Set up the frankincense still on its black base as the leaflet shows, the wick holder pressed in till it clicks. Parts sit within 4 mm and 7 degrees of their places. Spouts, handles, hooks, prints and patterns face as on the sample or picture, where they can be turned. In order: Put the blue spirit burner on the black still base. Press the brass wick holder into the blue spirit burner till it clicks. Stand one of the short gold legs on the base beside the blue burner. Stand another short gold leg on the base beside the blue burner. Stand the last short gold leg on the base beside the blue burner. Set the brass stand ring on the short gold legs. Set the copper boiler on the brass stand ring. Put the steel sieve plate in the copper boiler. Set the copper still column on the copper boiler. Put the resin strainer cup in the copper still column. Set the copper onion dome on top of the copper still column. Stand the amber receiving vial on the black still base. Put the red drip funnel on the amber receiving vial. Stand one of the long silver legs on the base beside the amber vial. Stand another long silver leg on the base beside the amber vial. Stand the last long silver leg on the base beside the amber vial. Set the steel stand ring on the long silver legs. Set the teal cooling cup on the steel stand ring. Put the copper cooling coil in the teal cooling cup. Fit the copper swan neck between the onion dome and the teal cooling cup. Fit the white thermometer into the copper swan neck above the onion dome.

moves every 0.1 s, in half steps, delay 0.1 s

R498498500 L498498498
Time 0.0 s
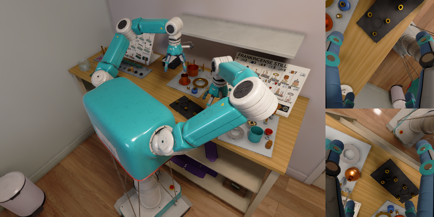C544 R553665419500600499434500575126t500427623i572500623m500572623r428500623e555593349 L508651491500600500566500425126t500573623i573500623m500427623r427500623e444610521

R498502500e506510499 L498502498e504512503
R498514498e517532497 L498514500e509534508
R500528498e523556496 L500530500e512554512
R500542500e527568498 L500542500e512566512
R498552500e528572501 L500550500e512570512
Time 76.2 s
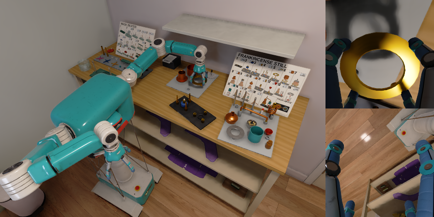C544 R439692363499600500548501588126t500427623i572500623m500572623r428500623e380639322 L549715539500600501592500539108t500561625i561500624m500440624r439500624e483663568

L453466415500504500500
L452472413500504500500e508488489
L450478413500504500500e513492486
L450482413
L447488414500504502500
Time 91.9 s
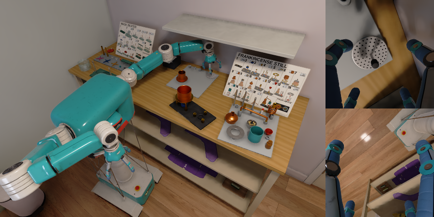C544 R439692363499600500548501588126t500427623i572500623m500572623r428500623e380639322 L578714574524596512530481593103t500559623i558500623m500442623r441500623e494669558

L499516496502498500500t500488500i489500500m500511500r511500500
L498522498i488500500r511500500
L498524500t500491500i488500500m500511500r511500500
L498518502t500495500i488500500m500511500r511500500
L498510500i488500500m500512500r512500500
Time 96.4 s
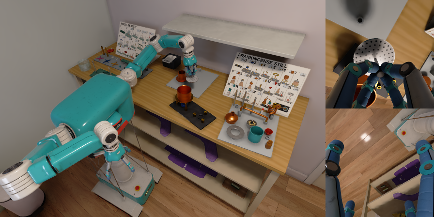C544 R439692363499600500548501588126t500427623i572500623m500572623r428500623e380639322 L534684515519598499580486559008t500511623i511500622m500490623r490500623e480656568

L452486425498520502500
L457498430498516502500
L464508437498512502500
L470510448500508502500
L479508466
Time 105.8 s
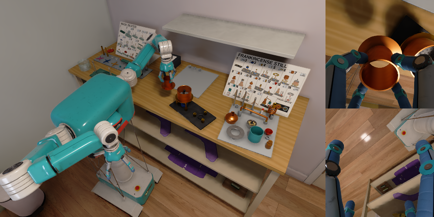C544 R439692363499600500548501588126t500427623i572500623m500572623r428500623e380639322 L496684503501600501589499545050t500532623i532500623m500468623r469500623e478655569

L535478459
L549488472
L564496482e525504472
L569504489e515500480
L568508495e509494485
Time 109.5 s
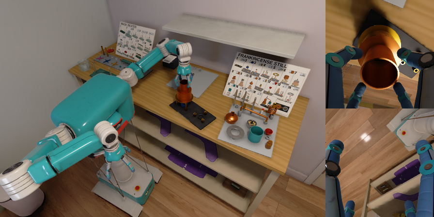C544 R439692363499600500548501588126t500427623i572500623m500572623r428500623e380639322 L521684492501600501589499545074t500544623i544500623m500457623r457500623e494656554

L498496502r498500500
hold
hold
R498494502 L498494502
R498484502e503500494 L498484502e504496499
R498468502e508494491 L498468502e505484497
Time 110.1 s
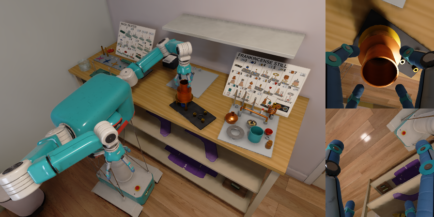C544 R439692363499600500548501588126t500427623i572500623m500572623r428500623e380639322 L521683492501600501589499545079t500547623i547500623m500454623r454500623e494656553

R498456500e507484493 L498456500e505474495
R498446500e507478495 L498446500e507470493
R500448502e505474497 L500448502e505466495
R500458502e505472497 L500458502e502468498
R498458502e505472497 L498458500e502466498
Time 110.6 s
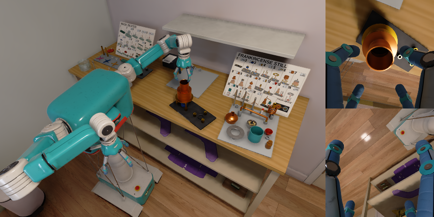C544 R439680363500600500548501588126t500427623i572500623m500572623r428500623e382634321 L521671492501600501589499545079t500547623i547500623m500454623r453500623e496649552

R498454500e503470496 L498454500e502464498
R500456500e502468498 L500456500e500464498
R500462500e504472499 L500462500e500466498
R500462502e505476497 L500462502e502470498
R498466502e505478495 L498466502e500470500
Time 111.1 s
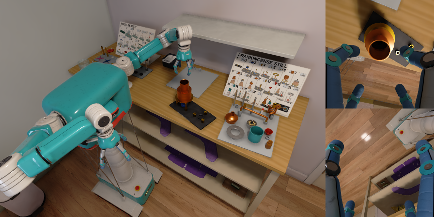C544 R439669363499600500548501588126t500427623i572500623m500572623r428500623e383626320 L521660492501600501589499545079t500547623i547500623m500454623r453500623e496640551

R498476502e505486495 L498476500e499472504
Re505500495
hold
R500498500
hold
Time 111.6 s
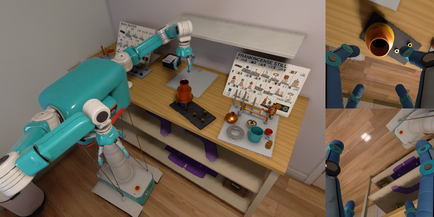C544 R439665363499600500548501588126t500427623i572500623m500572623r428500623e384624319 L521656492500600501589499545079t500547623i547500623m500454623r453500623e496634551

hold
B501500499
B507500494
B516500486
L505500497500500502500 B527499475
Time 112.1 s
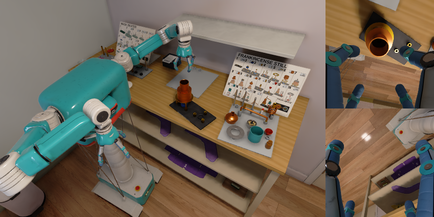C544 R439664363499600499548501587126t500427623i572500623m500572623r428500623e385624319 L521656492501600501589499545079t500547623i547500623m500454623r453500623e498634550

R503500496 B536499466
L503498496 B545498460
R500498498 L500498498 B552497455
B558496453
L501498496 B563495451
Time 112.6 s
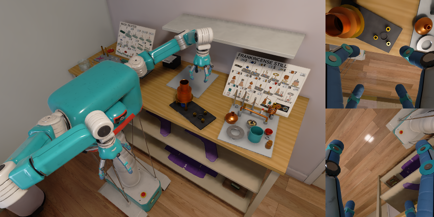C544 R445664346499600499560501580126t500427623i572500623m500572623r428500623e385624310 L544656463500600501594500533079t500547623i547500623m500454623r453500623e528634524

B567493451
R500498498 B567493453
B566492459
B564491466
B561490471
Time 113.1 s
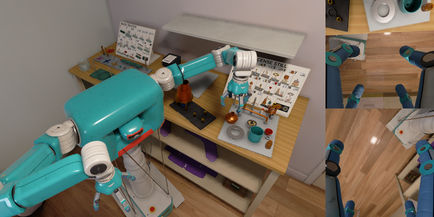C544 R449664316499600500577501564126t500427623i572500623m500572623r428500623e382624296 L572656407500600501600500510079t500547623i547500623m500454623r453500623e571635471

B555489476
L497496504 B549488482
R499496504 L497496508 B541488490
B532487498
B523486506
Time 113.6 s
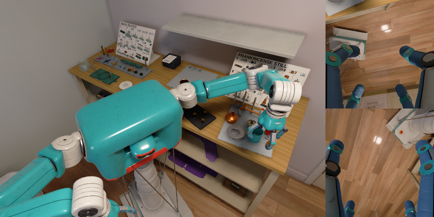C544 R450665293499600500586501550126t500427623i572500623m500572623r428500623e380624285 L587656362500600501600500493079t500547623i547500623m500454623r453500623e595634426

B513485514
hold
L499496506
hold
hold
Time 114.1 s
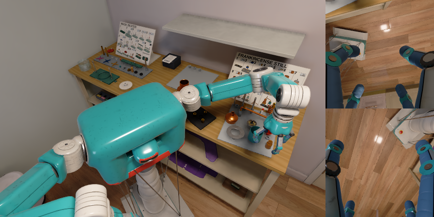C544 R453664290499600500586501551126t500427623i572500623m500572623r428500623e383624279 L589656360500600501600500494079t500547623i547500623m500454623r453500623e598634423

hold
hold
hold
hold
hold
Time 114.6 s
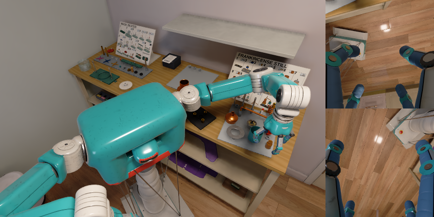C544 R453664289499600500586501551126t500427623i572500623m500572623r428500623e384624279 L589656359500600501600500494079t500547623i547500623m500454623r453500623e598634423

B500500500
B500500502
B502500504
B503500510
B503500517
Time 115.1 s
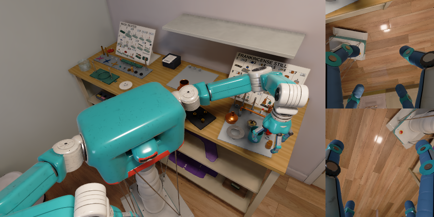C544 R453664290499600500586501551126t500427623i572500623m500572623r428500623e384624280 L588656361500600501600500494079t500547623i547500623m500454623r453500623e597634424

B503501522
B503502526
B502503531
R502498498 L502498500 B502503536
R502498500 L502498502 B502505540
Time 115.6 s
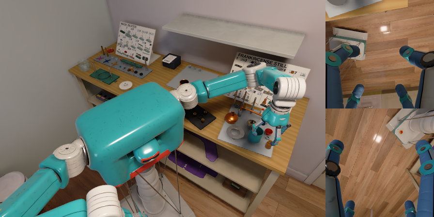C544 R461664289499600500581501558126t500427623i572500623m500572623r428500623e393624272 L591656370500600501600500503079t500547623i547500623m500454623r453500623e594634434

B502506543
B502507547
B503509550
R502498500 B503510554
B503512554
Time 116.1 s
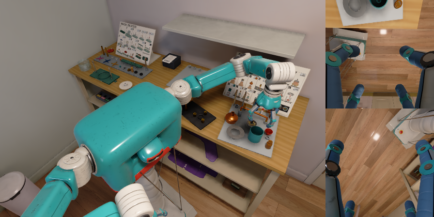C544 R480664289499600500570501572126t500427623i572500623m500572623r428500623e415624261 L592656392500600501598500520079t500547623i547500623m500454623r453500623e584634456

B503514556
L500498502 B502516560
B502518562
R500498502 B502520567
B502523570
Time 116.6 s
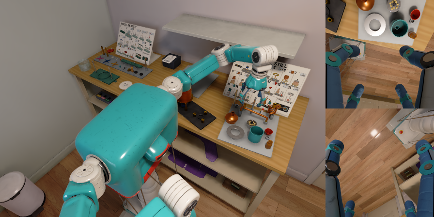C544 R504664294499600500550501586126t500427623i572500623m500572623r428500623e448624251 L589656421500600501590500543079t500547623i547500623m500454623r453500623e566634481

B503525572
B504527574
L500498502 B505530574
R500498500 B507532575
B508535576
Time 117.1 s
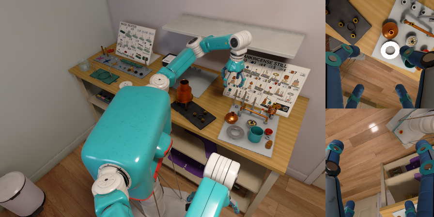C544 R531664308499600499523501597126t500427623i572500623m500572623r428500623e490624251 L574656455500600501574500567079t500547623i547500623m500454623r453500623e535634505

B510537569
B510539566
B509541564
B509544564
B509546563
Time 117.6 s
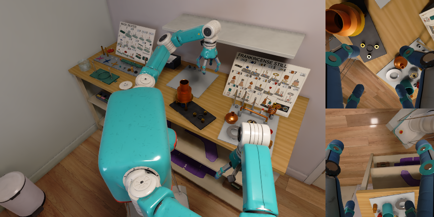C544 R557664334500600499489501599126t500427623i572500623m500572623r428500623e538624267 L549656487500600501547500588079t500547623i547500623m500454623r453500623e495634521

B508548563
B507551563
B507553562
B507556560
R500498502 B507558558
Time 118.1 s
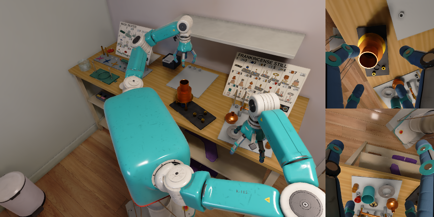C544 R573664364500600499459501591126t500427623i572500623m500572623r428500623e576624294 L519656507499600500517500598079t500547623i547500623m500454623r453500623e457634522

B506560556
B505562554
B505565551
L500498502 B504568548
B504569546
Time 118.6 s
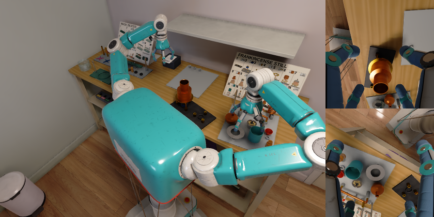C544 R581664395500600499435501576126t500427623i572500623m500572623r428500623e603624329 L488656517499600500489500599079t500547623i547500623m500454623r453500623e424634514

B503572542
B502574538
B502576535
B502578531
B501579527
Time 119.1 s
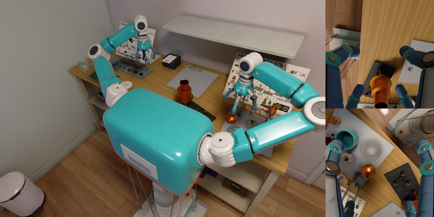C544 R580664422500600499419501559126t500427623i572500623m500572623r428500623e618624362 L462656519499600500466500594079t500547623i547500623m500454623r453500623e401634501

B500581523
B500583517
B501585512
B501585521
B501584544
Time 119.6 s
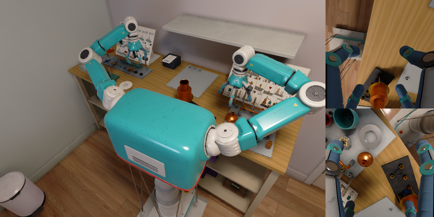C544 R579664433501600499414501551126t500427623i572500623m500572623r428500623e621623376 L452656518499600500458500591079t500547623i547500623m500454623r453500623e393635495

B505584549
B509585524
R503500505 L505502507 B510584493
L511494494 B508585483
R498494488
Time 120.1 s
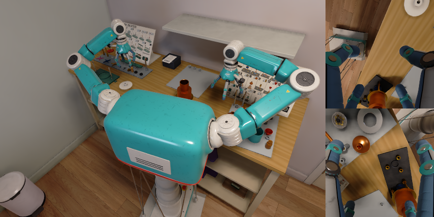C544 R572665448501600499408501538126t500427623i572500623m500572623r428500623e622624397 L435656514499600499445500584079t500547623i547500623m500454623r453500623e379635482

hold
hold
hold
R494496499
hold
